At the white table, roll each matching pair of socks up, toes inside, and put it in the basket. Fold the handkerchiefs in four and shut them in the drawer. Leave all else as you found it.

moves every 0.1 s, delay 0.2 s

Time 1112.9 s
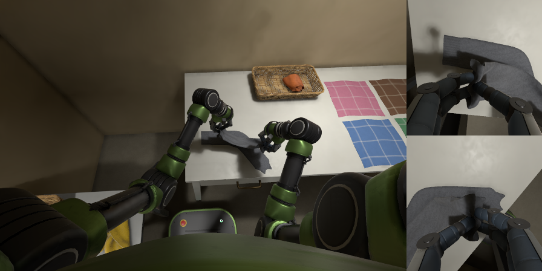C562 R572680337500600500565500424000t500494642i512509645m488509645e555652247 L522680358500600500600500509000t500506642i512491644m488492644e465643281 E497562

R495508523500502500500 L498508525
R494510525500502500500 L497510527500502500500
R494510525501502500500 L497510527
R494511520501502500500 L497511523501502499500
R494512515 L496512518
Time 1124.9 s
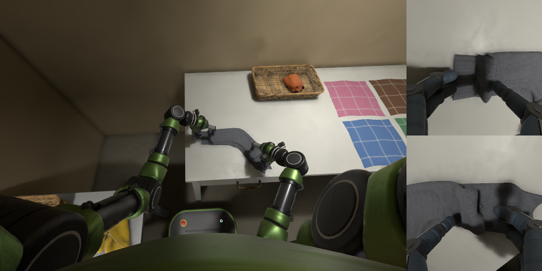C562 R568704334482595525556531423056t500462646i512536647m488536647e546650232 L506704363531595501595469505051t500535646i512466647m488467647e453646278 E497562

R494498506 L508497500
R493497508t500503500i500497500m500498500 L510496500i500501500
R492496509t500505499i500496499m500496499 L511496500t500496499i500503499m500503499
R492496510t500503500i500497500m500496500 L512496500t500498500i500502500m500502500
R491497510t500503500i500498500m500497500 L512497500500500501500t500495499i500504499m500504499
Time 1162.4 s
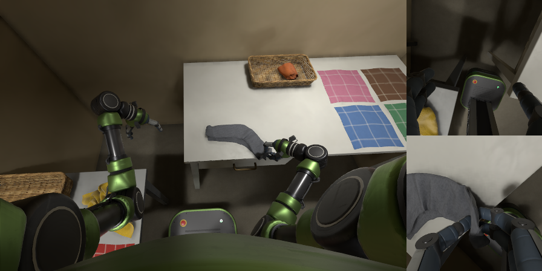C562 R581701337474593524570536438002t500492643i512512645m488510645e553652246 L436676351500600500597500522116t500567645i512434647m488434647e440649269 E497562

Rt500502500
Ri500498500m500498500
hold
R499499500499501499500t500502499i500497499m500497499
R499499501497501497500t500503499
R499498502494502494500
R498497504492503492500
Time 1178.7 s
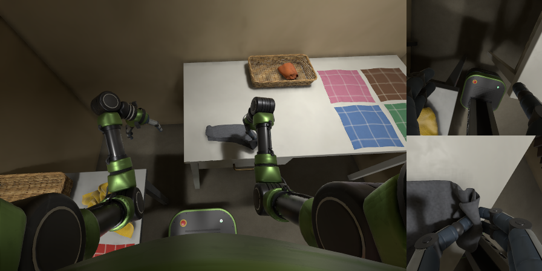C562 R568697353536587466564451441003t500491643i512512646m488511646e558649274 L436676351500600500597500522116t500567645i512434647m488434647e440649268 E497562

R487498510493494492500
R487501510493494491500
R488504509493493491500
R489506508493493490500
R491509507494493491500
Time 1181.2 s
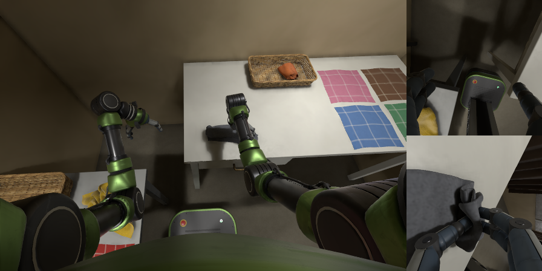C562 R561703359561570462559428463003t500491643i512512646m488511646e551644289 L436676351500600500597500522116t500567645i512434647m488434647e440649268 E497562

R496498501510500516500t500491502i500506500m500506500
R496499501511500516500t500493501
R495499502511500517500t500495501i500505501m500505501
R495498502511500517500t500496500i500504500m500505500
R496498502511500518500i500503500
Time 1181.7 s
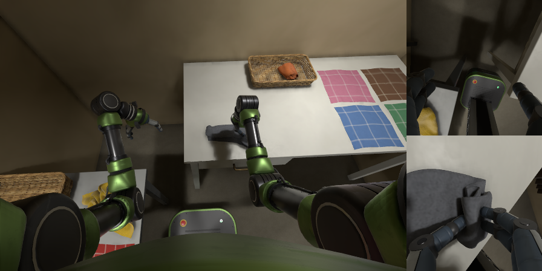C562 R559703360542587474574451454018t500481645i512517646m488517646e554647281 L436676351500600500597500522116t500567645i512434647m488434647e440649268 E497562

R496498502511500518500m500502500
R496498502511500518500t500496500i500504500m500504500
R496497502511500517500t500496500i500504500m500504500
R496497501511500517500t500496500i500504500m500504500
R497497501511500517500t500496500i500504500m500504500
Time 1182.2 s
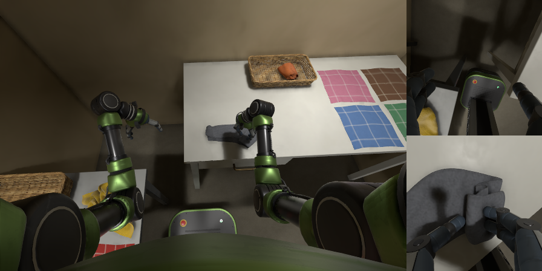C562 R556703362516598490583482448028t500477645i512522647m488522646e558650273 L436676351500600500597500522116t500567645i512434647m488434647e440649268 E497562

R497496501510500516500t500496500i500504500m500504500
R498494501508500513500t500496500i500504500m500504500
R498492500506500510500t500496500i500504500m500504500
R499489500504500506500t500496500i500504500m500504500
R500488499t500496500i500504500m500504500
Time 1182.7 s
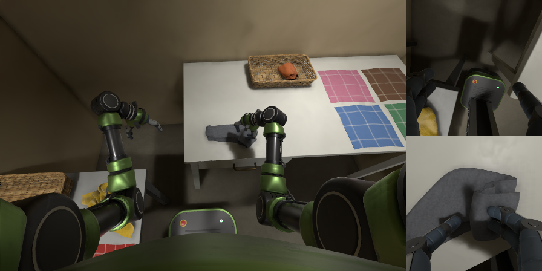C562 R554701364492600505584510447040t500471645i512528647m488528646e559651266 L436676351500600500597500522116t500567645i512434647m488434647e440649268 E497562

R501488498t500496500i500505500m500505500
R502489498500499501500t500496500
R504491497500498500500t500495500i500505500m500505500
R506494496500497500500
R507496495500497500500t500495500i500505500m500505500
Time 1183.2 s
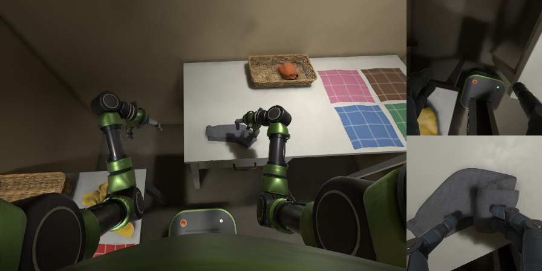C562 R554696363488599508584515448051t500465645i512534647m488534646e560651265 L436676351500600500597500522116t500567645i512434647m488434647e440649268 E497562

R508496495500497500500i500504500m500504500
R508496495500497500500t500495500i500505500m500505500
R508496494500496500500i500504500m500504500
R508497495500496500500
R507497495500497500500t500497500i500504500m500504500
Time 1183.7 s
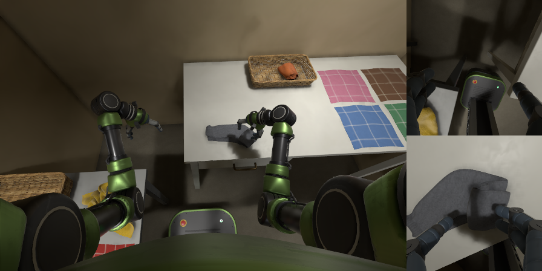C562 R557694362487599507587515452064t500459645i512540647m488540646e560651265 L436676351500600500597500522116t500567645i512434647m488434647e440649268 E497562

R506497496500497500500t500495500i500505500m500505500
R505497496t500496500
R504498497
R502499498500499500500
hold
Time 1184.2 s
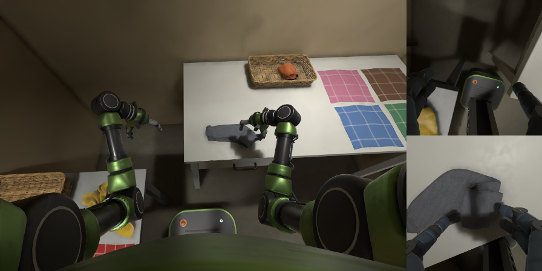C562 R560693360487599507589515456074t500454645i512545647m488545646e561651266 L436676351500600500597500522116t500567645i512434647m488434647e440649268 E497562

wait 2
R500500499500501500500
R500502498500503500500
R500505498500504500500t500496500i500504500m500504500
R500508498500506499500
R500510498499508499500
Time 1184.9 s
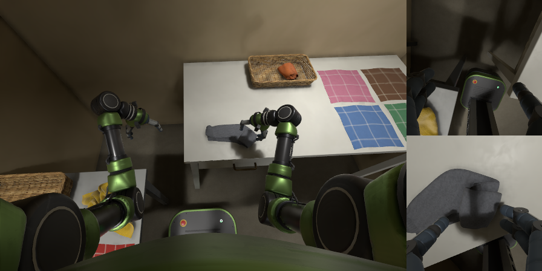C562 R561693360487599507589515456075t500453645i512546647m488546646e561651265 L436676351500600500597500522116t500567645i512434647m488434647e440649268 E497562

R500511498499509498500
R500512498499509498500t500496500i500504500m500504500
R500514498499508498500t500496500i500504500m500504500
R500516498499507498500
R500517499
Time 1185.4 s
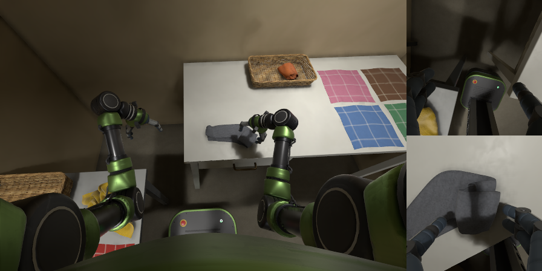C562 R561698359490599507583512446084t500449645i512550647m488550646e560652262 L436676351500600500597500522116t500567645i512434647m488434647e440649268 E497562

R500518499500502499500
R500516500500501499500
R500512499
R500507499
R500504499
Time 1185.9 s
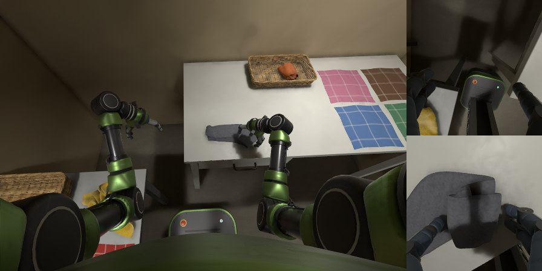C562 R561706359492600506580510440090t500446645i512553647m488553646e559652261 L436676351500600500597500522116t500567645i512434647m488434647e440649269 E497562

hold
hold
Rm500501500
Ri500501500
hold
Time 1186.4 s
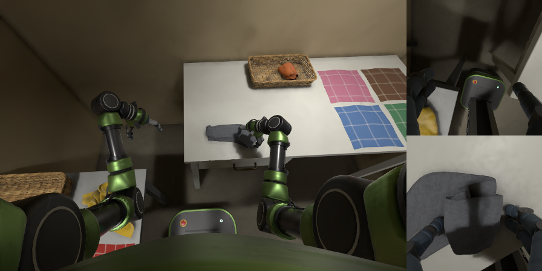C562 R561708359493600506579509440090t500446645i512553647m488553646e559652261 L436676351500600500597500522116t500567645i512434647m488434647e440649269 E497562

Ri500499500m500499500
Rt500504500i500497500m500496500
Rt500507500i500494500m500494500
Rt500510501i500492501m500492501
R500500499501500502500t500507500
R500500498t500508499i500491500m500491500
R501501498t500504499i500493500m500493500
Rt500507499i500491499m500491499
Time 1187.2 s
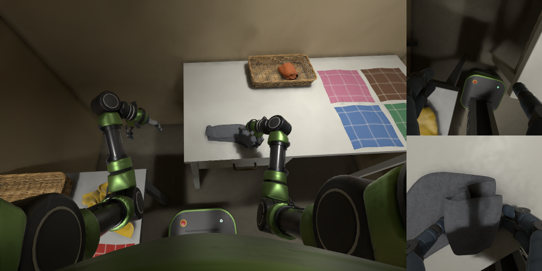C562 R561708359492600506579510440075t500455646i512548647m488547647e559652261 L436676351500600500597500522116t500567645i512434647m488434647e440649269 E497562

R501501498501500501500t500508500i500490500m500491500
Rt500509500i500490500m500491500
R501500498501500502500t500508500i500491500m500492500
Rt500506499i500492499m500493499
Ri500494500m500494500
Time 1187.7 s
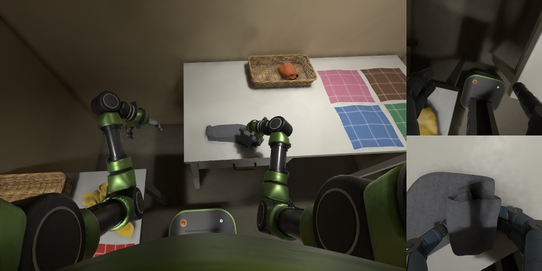C562 R561708359492599507579511440053t500466645i512536646m488536646e559652260 L436676351500600500597500522116t500567645i512434647m488434647e440649269 E497562

R501499499501500501500t500502500
R501499498
R501499498m500498500
Rt500502500i500497500m500497500
R501499499501500501500t500506499i500495499m500495499
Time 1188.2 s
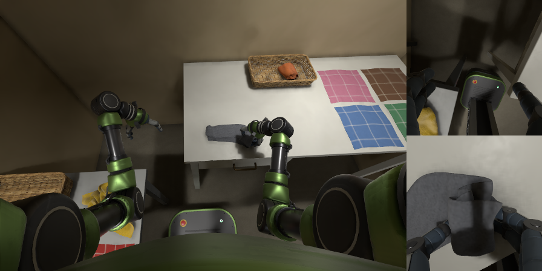C562 R562708358490599508579513440041t500471645i512529646m488529646e559652260 L436676351500600500597500522116t500567645i512434647m488434647e440649269 E497562

Rt500508499i500494499m500494499
R501499498t500507499i500494499m500494499
Rt500506499i500494499m500495499
R501499498t500505499i500495499m500495499
R501498499501500501500t500505500i500495500m500495500
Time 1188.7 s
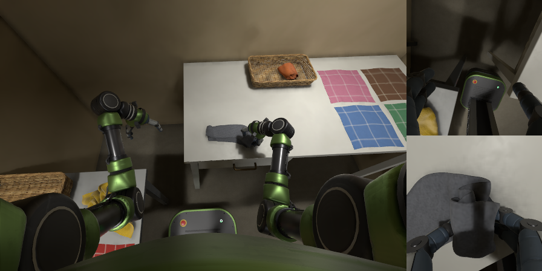C562 R562708358489599509579514440028t500478644i512523645m488523645e559652259 L436676351500600500597500522116t500567645i512434647m488434647e440649269 E497562

Rt500504500
R501499499500500500500t500503500i500496500m500496500
R501499498t500504499i500496499m500496499
R500498498499500499500t500504499i500496499m500496499
R500498499499500498500i500496500m500496500
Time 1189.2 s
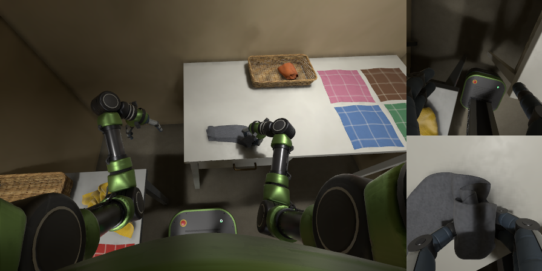C562 R562707358488599509579515440017t500483643i512517645m488517645e559652259 L436676351500600500597500522116t500567645i512434647m488434647e440649269 E497562

R500498499499500498500t500503499
Ri500497500m500497500
R500499499499500499500t500503500
Rt500503500i500497500m500497500
hold
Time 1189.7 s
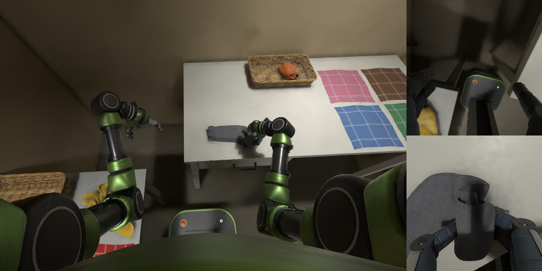C562 R562707358490599508579512440009t500487643i512514645m488513645e559652259 L436676351500600500597500522116t500567645i512434647m488434647e440649269 E497562

Rt500503499i500497499m500497499
Rt500504499i500496499m500496499
hold
hold
Rt500504499
Rm500496499
hold
Rt500505499i500496499
hold
hold
Rt500505498i500495499m500495499
hold
hold
Rt500506498
Ri500495498m500495498
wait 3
R500499500500499499500
R499498500498498497500
R498496501496497494500
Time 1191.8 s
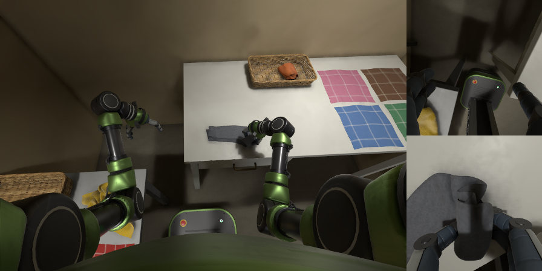C562 R562707358491599507579511440006t500488644i512511646m488511646e559652260 L436676351500600500597500522116t500567645i512434647m488434647e440649269 E497562

R498495501494495491500
R497494503493494489500
R497493503492494487500
R496493503492493486500
R496493503492493486500
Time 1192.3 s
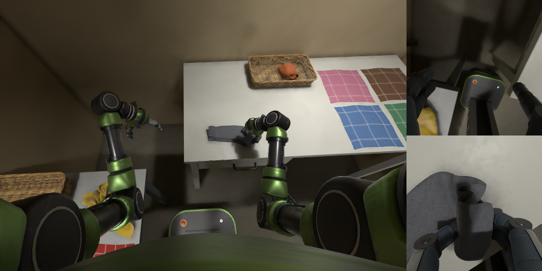C562 R562705359503600499583497445005t500489644i512511646m488511646e559651263 L436676351500600500597500522116t500567645i512434647m488434647e440649269 E497562

R495494503492492486500
R495495504492492486500
R494496504493492486500
R494496504494491486500
R494496504494491486500
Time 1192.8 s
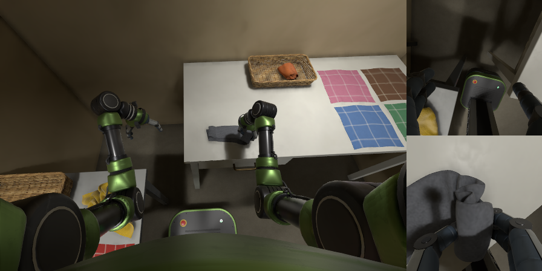C562 R560703360525596488586472457005t500489644i512511646m488511646e558650272 L436676351500600500597500522116t500567645i512434647m488434647e440649268 E497562

R494497504494491486500
R493497505495491486500
R493499504495491486500
R494499504496490486500
R495500503496490486500
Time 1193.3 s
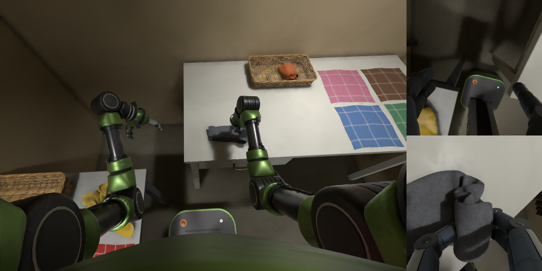C562 R558702362548587485582450472005t500489644i512511646m488511646e555648279 L436676351500600500597500522116t500567645i512434647m488434647e440649268 E497562

R495501503497490486500
R494501502497491486500
R494502502498491486500
R495501502498492488500
R497501501499493491500
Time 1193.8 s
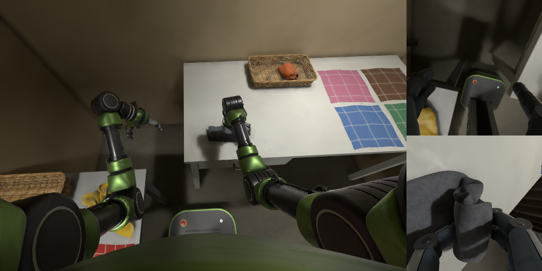C562 R556702364567573489572432487005t500489644i512511646m488511646e550646283 L436676351500600500597500522116t500567645i512434647m488434647e440649268 E497562

R498500500499496494500
hold
hold
hold
hold
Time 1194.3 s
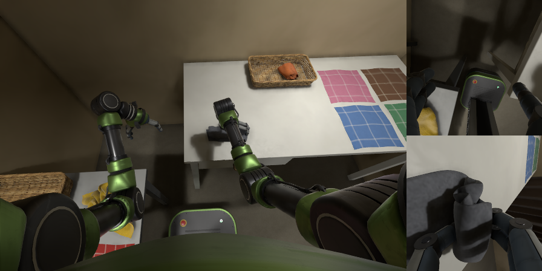C562 R555702365576565493564424494005t500489644i512511646m488511646e547646284 L436676351500600500597500522116t500567645i512434647m488434647e440649268 E497562

hold
R500499499500500501500
R499499499500500503500
R497499500501501506500
R496500500501501509500t500503499i500497499m500497499
R495500500501501511500t500497501i500502500m500502500
R494499500501501513500t500492501i500506500m500506500
R493499500502502514500t500493501i500505500
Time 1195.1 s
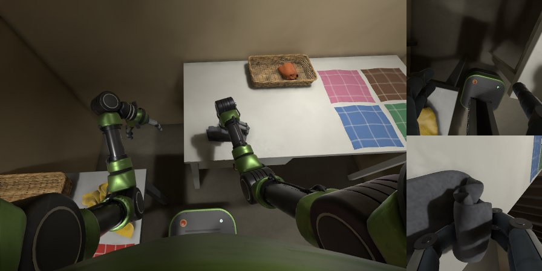C562 R554702365572569493569428493005t500489644i512512646m488511646e548646284 L436676351500600500597500522116t500567645i512434647m488434647e440649268 E497562

R492498500502502515500t500490501i500508501m500508501
R491498500502501517500t500495501i500505501m500505501
R490498500502500519500t500495500i500505500m500506500
R489498500502500520500i500503500m500503500
R490498500503500520500
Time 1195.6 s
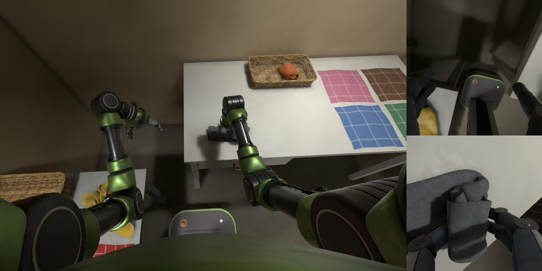C562 R550702365555584494583445490024t500479646i512520647m488519647e551647282 L436676351500600500597500522116t500567645i512434647m488434647e440649268 E497562

R491497501503501520500t500497500i500504500m500504500
R492497500503500520500t500496500i500504500m500504500
R492496500502500520500
R492496500502500521500i500502500
R493496500502500521500t500496500i500504500m500504500
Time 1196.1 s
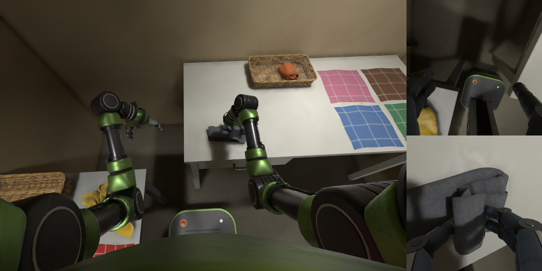C562 R544702366526596497596474488032t500474645i512524647m488524647e554648279 L436676351500600500597500522116t500567645i512434647m488434647e440649268 E497562

R494496500503500521500t500496500i500504500m500504500
R494496500503500520500i500504500m500504500
R495495500503500519500t500496500i500504500m500504500
R495493500502500516500i500504500m500504500
R497490499501500512500t500496500i500505500m500505500
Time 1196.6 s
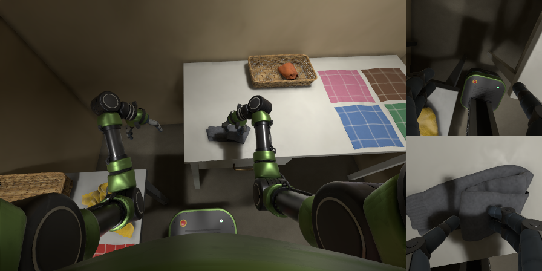C562 R540700366494600501599506488042t500469645i512529647m488529647e558648277 L436676351500600500597500522116t500567645i512434647m488434647e440649268 E497562

R498487499501500507500t500497500
R500484499t500495500i500505500m500505500
R502484499500499499500
R505486499500498497500t500495500i500505500m500505500
R508489499500497497500
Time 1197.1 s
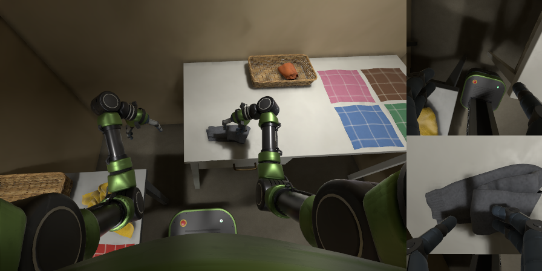C562 R539696367477597503597523488053t500464645i512535647m488535647e559649277 L436676351500600500597500522116t500567645i512434647m488434647e440649268 E497562

R510492498499496497500t500495500i500505500m500505500
R512493498499496498500
R512494498500495498500
R513495498500496498500t500496500i500504500m500504500
R511495498500496498500t500495500i500505500m500505500
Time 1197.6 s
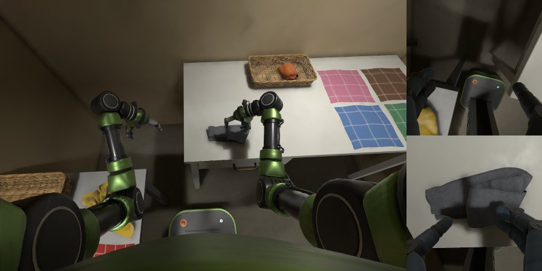C562 R542691366481598501598519493065t500458645i512541647m488541647e560648279 L436676351500600500597500522116t500567645i512434647m488434647e440649268 E497562

R509496499500497498500t500496500
R505497499
R503499499
R501499499500499500500
hold
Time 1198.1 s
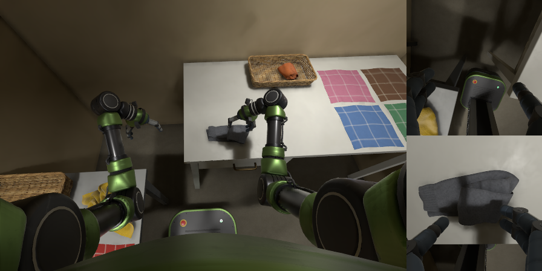C562 R547689366484599501599516498075t500453645i512546647m488546647e561647280 L436676351500600500597500522116t500567645i512434647m488434647e440649268 E497562

R500499499
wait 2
R501500499500501500500
R501501498
R503503498500503500500
R505505497500506500500
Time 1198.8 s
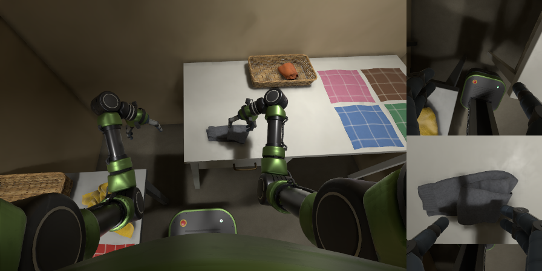C562 R547689366484599501599516499076t500453645i512546647m488546647e561647280 L436676351500600500597500522116t500567645i512434647m488434647e440649268 E497562

R508508496500509500500
R511511495500511501500
R512513495500513501500
R512514495501513501500
R510515496501512501500
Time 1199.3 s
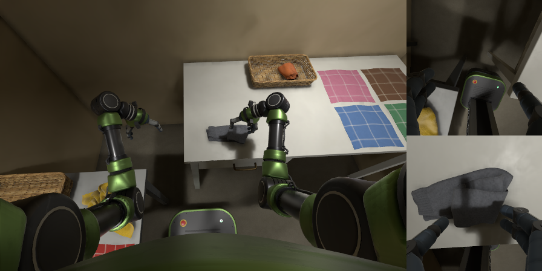C562 R550692365484599502598517489076t500453645i512546647m488546647e561648277 L436676351500600500597500522116t500567645i512434647m488434647e440649268 E497562

R508515496501510501500
R506516497500506501500
R504516498500504501500t500504500i500496500m500496500
R502516499t500503500i500498500m500498500
R500515499501501501500t500507500i500495500m500495500
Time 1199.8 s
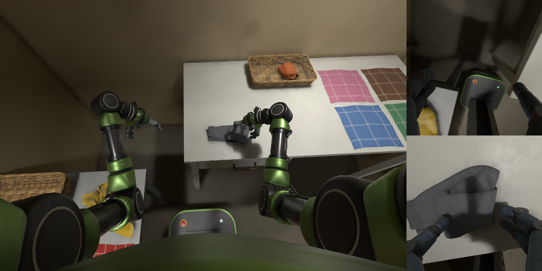C562 R554699364482598505594519472076t500453645i512546647m488546647e561650272 L436676351500600500597500522116t500567645i512434647m488434647e440649268 E497562

R500513499501500501500t500501500i500499500m500499500
R500510499t500504500i500496500m500496500
R500506499t500499500i500499500m500499500
R500503499
Rt500499500
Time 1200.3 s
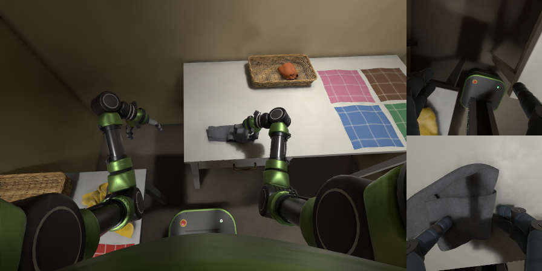C562 R554706364481598506594520471067t500458645i512542647m488542647e562650271 L436676351500600500597500522116t500567645i512434647m488434647e440649268 E497562

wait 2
R498501500500500501500t500502500i500498500m500498500
R497501500501500502500t500506500i500496500m500496500
R496501500t500510499i500493499m500493499
R496501500501500502500i500493499m500493499
R496500500t500511498i500490499m500490499
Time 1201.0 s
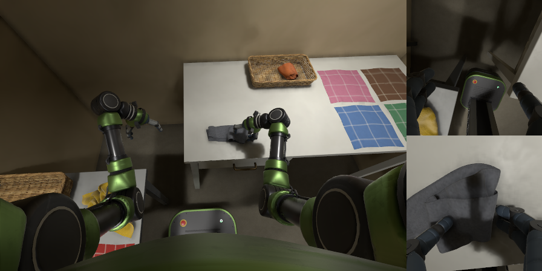C562 R554707364480598506593521471062t500460645i512539647m488539646e562650272 L436676351500600500597500522116t500567645i512434647m488434647e440649269 E497562

R496499500t500510498i500490499m500490499
R496499500t500509498i500491499m500491499
R497499500t500508499i500492499m500492499
R497498500500500499500t500507500i500493500m500493500
R497498500499500498500t500506500i500494500m500494500
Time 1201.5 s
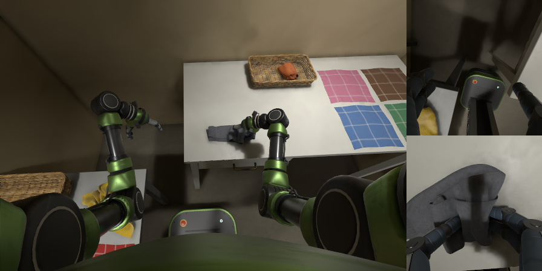C562 R552707364479597507593522471035t500475643i512527645m488527645e561650271 L436676351500600500597500522116t500567645i512434647m488434647e440649268 E497562

R496497501499500497500t500506500i500494500m500494500
R496497501499500496500t500505499i500494499m500495499
R496497501498500494500t500505499i500495499m500495499
R496497500498500493500i500495500m500495500
R496497500498500492500t500504500i500496500m500496500
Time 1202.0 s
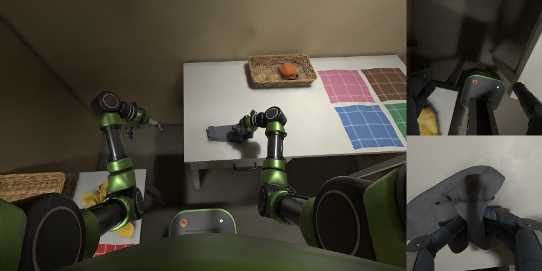C562 R551706365483598506594518471018t500483643i512518645m488518645e561650272 L436676351500600500597500522116t500567645i512434647m488434647e440649268 E497562

R496497500497500491500t500504500i500496500m500496500
R496497501497500490500t500504499i500495499m500496499
R496497501497500489500t500505499i500495499m500496499
R496497501496500488500i500495499m500496499
R495496500496500486500m500496499
